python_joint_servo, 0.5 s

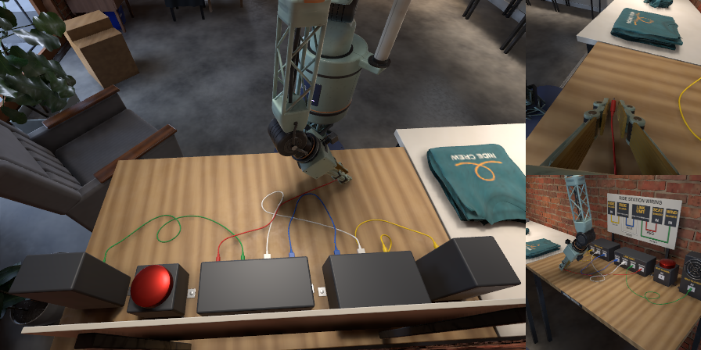R joints -25 52 121 -128 -46 8, 420 397 31, -56 36 -74, 54 84 0, 21. Torso joints 154. Camera 982 574 770, -40 -42 -82, -71 70 -1
arm.servo_j([-0.443, 0.911, 2.110, -2.232, -0.800, 0.138])
arm.gripper.move(0.021)
torso.move(0.154)

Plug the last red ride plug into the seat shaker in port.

arm.gripper.move(0.000)
